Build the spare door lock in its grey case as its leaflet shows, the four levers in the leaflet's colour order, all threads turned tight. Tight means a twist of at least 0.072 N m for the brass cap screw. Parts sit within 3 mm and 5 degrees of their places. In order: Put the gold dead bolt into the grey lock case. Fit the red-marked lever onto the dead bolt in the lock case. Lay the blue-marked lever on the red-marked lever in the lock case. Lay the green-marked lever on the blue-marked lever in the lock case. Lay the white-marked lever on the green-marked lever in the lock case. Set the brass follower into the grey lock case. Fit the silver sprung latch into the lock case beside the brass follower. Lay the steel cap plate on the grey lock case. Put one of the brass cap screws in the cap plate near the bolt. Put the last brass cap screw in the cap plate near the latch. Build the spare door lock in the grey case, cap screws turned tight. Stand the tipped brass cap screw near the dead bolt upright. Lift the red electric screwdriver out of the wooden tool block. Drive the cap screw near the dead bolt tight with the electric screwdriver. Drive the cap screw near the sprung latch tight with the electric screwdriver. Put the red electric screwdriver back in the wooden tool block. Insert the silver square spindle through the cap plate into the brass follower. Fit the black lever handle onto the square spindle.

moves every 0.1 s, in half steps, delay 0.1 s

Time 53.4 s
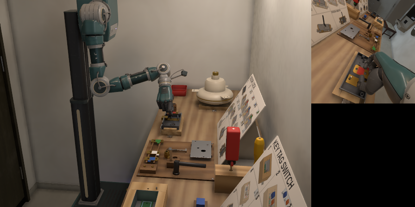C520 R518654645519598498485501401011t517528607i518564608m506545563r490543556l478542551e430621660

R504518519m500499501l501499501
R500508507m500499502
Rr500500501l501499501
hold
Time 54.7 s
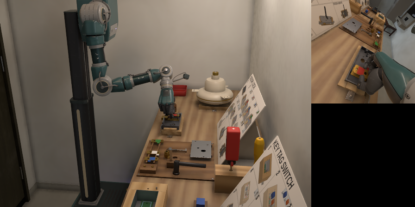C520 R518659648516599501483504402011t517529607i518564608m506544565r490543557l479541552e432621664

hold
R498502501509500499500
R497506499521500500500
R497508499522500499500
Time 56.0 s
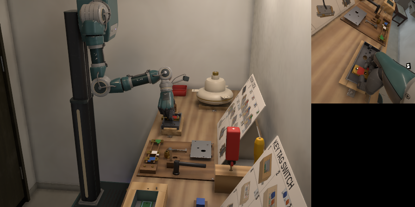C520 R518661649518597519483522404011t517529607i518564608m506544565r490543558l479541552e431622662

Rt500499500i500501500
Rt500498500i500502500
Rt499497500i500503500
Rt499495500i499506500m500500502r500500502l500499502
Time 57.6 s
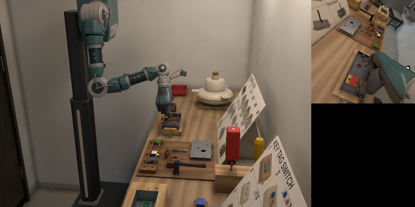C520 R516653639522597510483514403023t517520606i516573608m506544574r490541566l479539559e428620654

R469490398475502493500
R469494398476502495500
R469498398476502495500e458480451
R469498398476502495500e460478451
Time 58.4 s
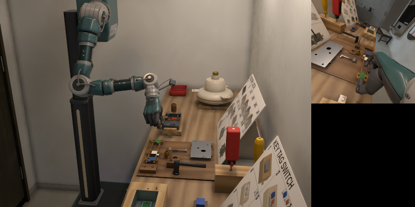C520 R504652595527595483481488403023t517520606i516573608m506544574r490541566l479539559e412613636

R470506392502498508500e486468448
R470506392505496509500
R470510395507496508500
R473516400508496507500
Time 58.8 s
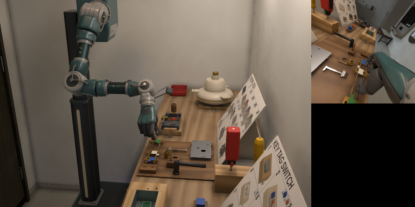C520 R498653573522597487483491402023t517520606i516573608m506544574r490541566l479539559e409607626

R474522411509496504500
R479522427509496504500e508474465
R484516452506498503500
R491506477
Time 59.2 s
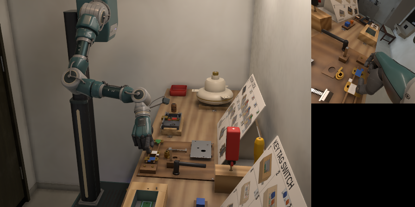C520 R493658556519598494486497401023t517520606i516573608m506544574r490541566l479539559e410602618

hold
R499498503500500500500
hold
hold
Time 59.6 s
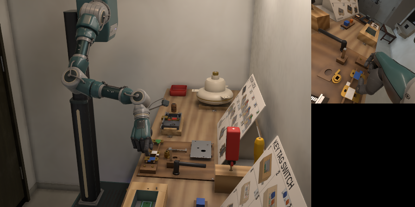C520 R493659554519598495486498401023t517520606i516573608m506544574r490541566l479539559e411601617

R498518504504502500500
R497538502508502498500
R498546504
R498536501502500499500
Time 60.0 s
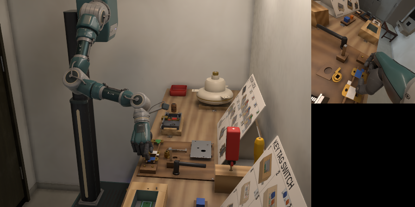C520 R492664554519598498485501401023t517520606i516573608m506544574r490541566l479539559e412602618

R498520504
R498508504
Ri500501500
R498506504503500501500
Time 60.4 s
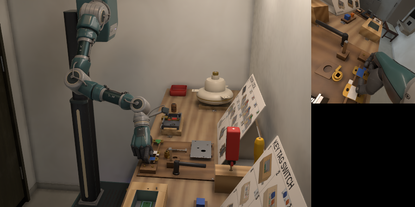C520 R493667554520598498485501401023t517520606i517573607m506544574r490541566l479539559e413603619

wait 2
R497510502505500501500
R497512502
hold
Ri499501502
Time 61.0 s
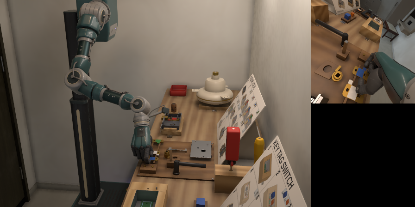C520 R493667554519598499486502401023t517520606i517573607m506544574r490541566l479539559e414603618

hold
hold
R498508504501500502500
R498506504498500501500i499502502
R499504505
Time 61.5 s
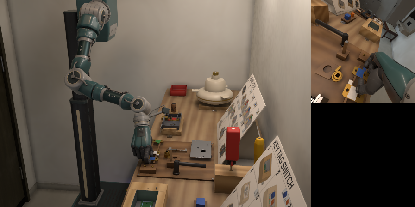C520 R493667554519598497486500401023t517520606i517572608m506544574r490541566l479539559e414603619

hold
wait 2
Rt500505500i501495499
Ri501494499
hold
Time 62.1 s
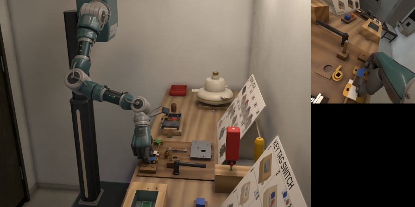C520 R493667554519598497486500401023t517521606i516573608m506544574r490541566l479539559e413603619

Rt500503500i500495500
Rt500501500i500497500
Rt500500499i501497499
Rt500503498i501494497m500500497r500500497l500500497
Rt500505498i501491496
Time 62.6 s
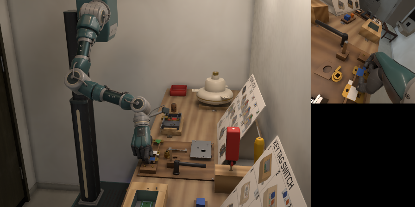C520 R492667554519598497486500401018t517524606i517571608m506544574r490541566l479539559e413603619

Ri501492497m500500497r500500497
Rt500507498i501491498m500500497r500500497l501500498
Rm500500497r500500497l501501498
Rt501507498m500500497l501501498
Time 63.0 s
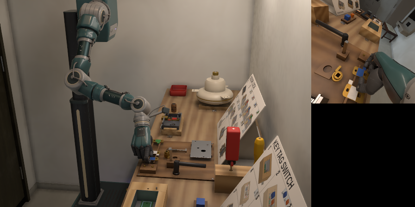C520 R493667554519598497486500401018t517524606i517570607m506544571r490541562l479540556e413603619

Rm500500497r500500497l500500498
R499502505
R502482515m500500497r500501497l500500498
R504462523
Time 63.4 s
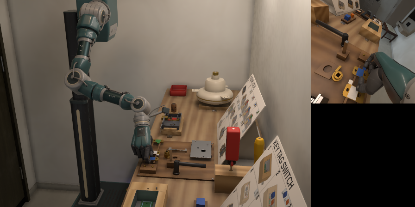C520 R493667554519598497486500401018t517524606i517570608m506544567r490541559l479540554e413603619

R505462520t500506498i501493497m500500497r500501498l500501498
R500480512t500504499i501495498m500501498r499501498
Rt500503499i501496499l500501499
Rm500501500r499501500
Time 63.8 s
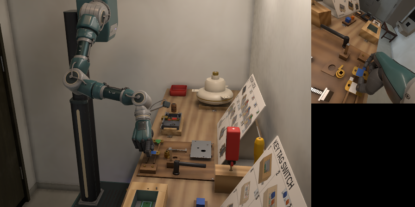C520 R493661558519598498486500401018t517523607i517570608m506544564r490542557l479541552e412603619

Rt499503499m500500501l500500501
Rr500500501e504506507
Re514526531
R499498503e526544554
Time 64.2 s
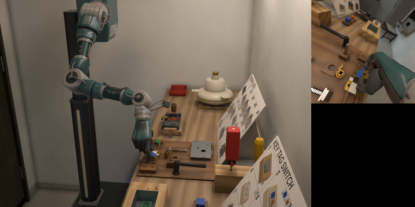C520 R493661557519598498486501401019t517523607i517570608m506545564r490542557l478541552e412603619

R499498503498500501500e535548565
R498498501e542544566
Rt500504499i500495498e547538565
R497500502t500503499i500496498e553532564
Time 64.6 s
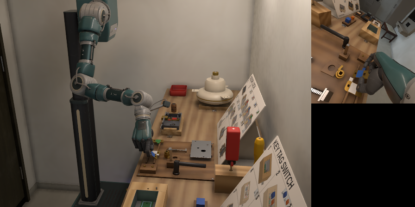C520 R494661557518598498486500401019t517524607i517570608m506545564r490542557l478541552e418612631

Re550524554
Rt501504498
Rt501503499
hold
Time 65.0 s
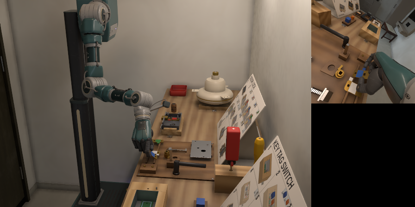C520 R494661558518598498486500401019t517523607i517570608m506545564r490542557l478541552e427617642

Rt500503499m500500501
hold
R500496507
R507476535
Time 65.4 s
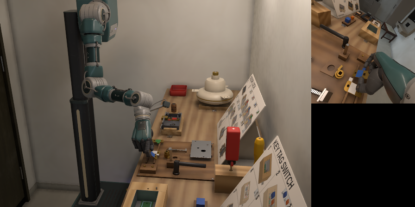C520 R493661557518598497486500401019t517523607i517570608m506545565r490542557l478541552e426617642

R517456569
R525452599
R529464610t500505498i501495498m500500499e491512540
R529476615r500501499l500500499e479506524
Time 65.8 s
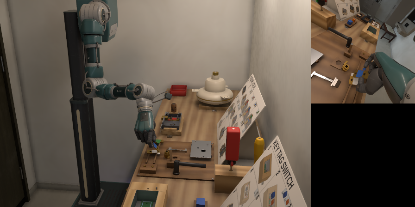C520 R497655569519598497486500401019t517523607i517570608m506545565r490542557l478541552e426619649

R529482615500500500500t500506498i501494498m500500498e476502511
R530486616t500507497i501493497l500501499e481500504
R533488617500500500500t500508497i501492497e488500500
R530490616e497500499
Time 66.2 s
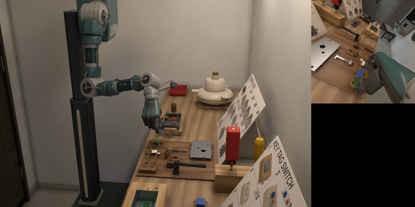C520 R503651592519598497486499401019t517523607i517570608m506545563r490543557l478541551e422620653

R531492618r500500499e504500495
R531494618e515502505
R532494615e524502505
R531498618t499507498i501493498e530504520
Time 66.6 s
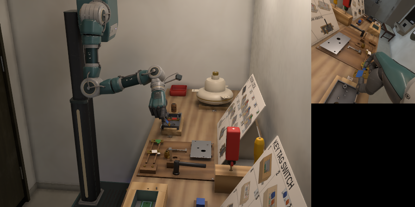C520 R509649615518598496486499401019t518523607i517570608m506545563r490543556l478542551e423620653

R529502615500500500500t499508497i501493497e532506535
R527516607t499507498e529506550
R524528594t500504498i501496498e524506549
R517536569t500503499r500500501
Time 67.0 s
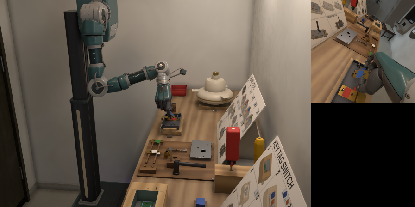C520 R516650637518598496486498401019t516524607i517570608m506545563r490543556l478542551e429621660

R509534543m500500501l501499501
R503522521i500496499
Rm500500502r500500501
hold
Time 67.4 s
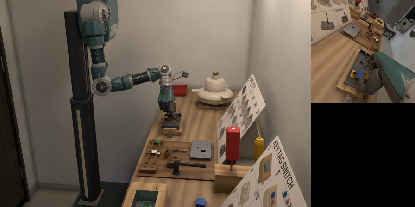C520 R518656647518598496486498401019t516524607i517570608m506545564r490543557l478541552e431622666

hold
R501492502
R501484502
R498476501
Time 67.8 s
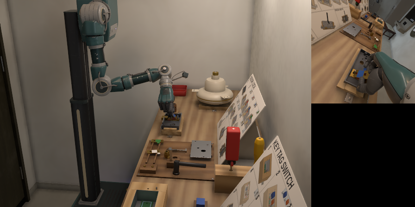C520 R519656647518598496486499401019t516524607i517570608m506545565r490543557l478541552e431622666

R497470502
R497466502
R497464499500498500500
R492464482498488501500
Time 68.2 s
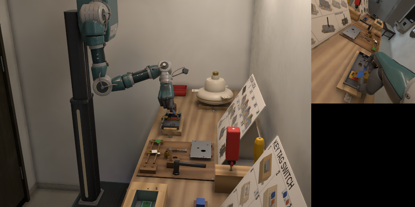C520 R519650647518598496486499401019t516524607i517570608m506545565r490543557l478541552e432622666

R488466463499476503500
R482472445500466504500e464492429
R480480438499462503500e454486420
R478490434498460504500e443480417
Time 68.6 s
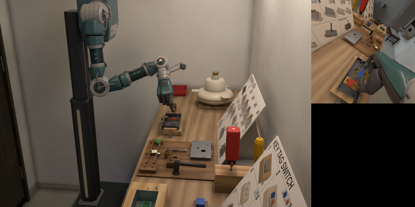C520 R517644641517599499500499400019t516524607i517570608m506545565r490543557l478541552e428621658

R477498432499458503500e438476420
R476504431499458503500e436470421
R476506431501460502500t501504498e434462422
R478506430500460500500e437454423
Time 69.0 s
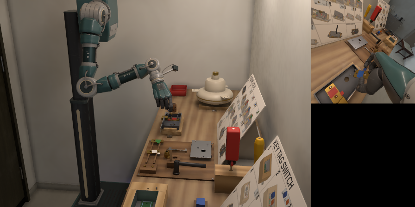C520 R512644627514599503529498404019t516524607i517570608m506545565r490543557l478541552e416616642

R478506430500460500500m500500499e439448422
R476508431499460503500t500505498i501495498r500500499
R476508431499460503500i501494497m500500498l500501499
R477508432500458500500t500506498i501493497
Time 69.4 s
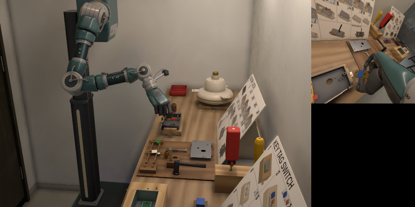C520 R508645612512599507555499416019t517524606i517570608m506545564r490543557l478541552e405606626

R477510432502458499500t500507498i501492497
R477512432503460498500r500501499
R477512432503460498500
R478512434503460498500
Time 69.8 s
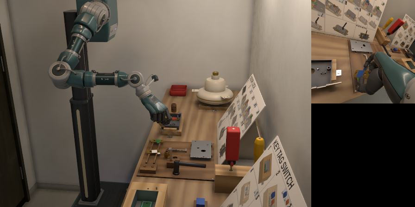C520 R503648598509599511577500436019t517524606i517570608m506545563r490543556l478542551e396592613

R479512436502460496500
R481514439503462498500
R480512442502466499500e529426454
R480512438500470500500e525472479
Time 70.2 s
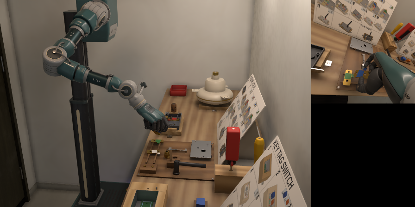C520 R499651585507599515591500460019t517524606i517570608m506545563r490543556l478542551e397572599

R478520439502472499500
R479522440501472497500
R484526452502478496500
R488524468501484497500
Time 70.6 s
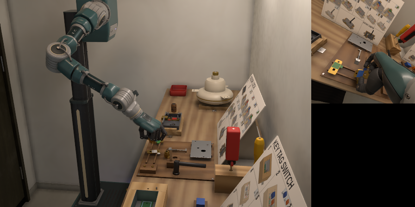C520 R495654571504598517598499479019t517524606i517570608m506545563r490543556l478542551e401572598

R494514485
R497504499500496500500
R498498504t500505498i501495498
Rt500503499i501496499
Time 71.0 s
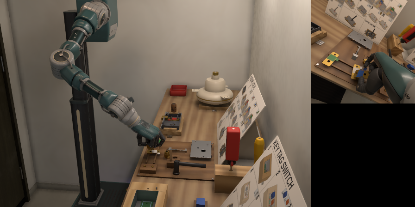C520 R494658566505598518599498486019t517524606i517570608m506545563r490543556l478542551e404578600

Rm500500501r500499501l501499501
R499498503498512501500
R500498504498526501500m500500502
R499498505500536500500
